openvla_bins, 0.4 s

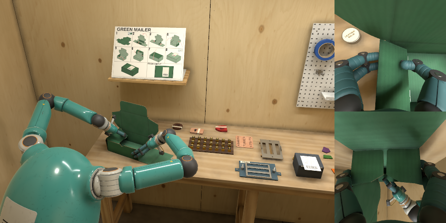R -145 208 1724, -66 36 66, -50 44 -75, 126, tips 0 -90 136, 12 67 146, -12 71 146. L -289 143 1836, 36 40 84, 86 19 -46, 37, tips 0 28 122, 12 -27 130, -12 -26 131. Base. Camera 1863, -2 -88 -47

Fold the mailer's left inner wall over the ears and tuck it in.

128 126 128 130 129 129 254 128 125 126 128 131 128 128 129 128 133 120 119 129 133 125 66 128 128 128 128 128 128 128 128 128 128 128 128
